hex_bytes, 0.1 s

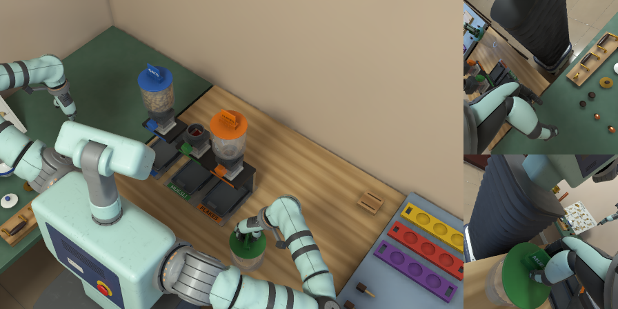R 39 1316 667, 1 100 2, -99 0 16, 13, tips 13 27 105, 17 52 105, 3 53 105. L -543 1191 1050, -40 84 37, -66 -55 52, 31, tips 13 -9 104, 12 -69 105, 5 -37 62. Base. Camera 1478, -1 80 60, 100 1 0

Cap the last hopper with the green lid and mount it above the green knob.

7F97FD7E1800800800FE18008008008008008008008008008008008008008008009C9800800800800800800800800800800800800
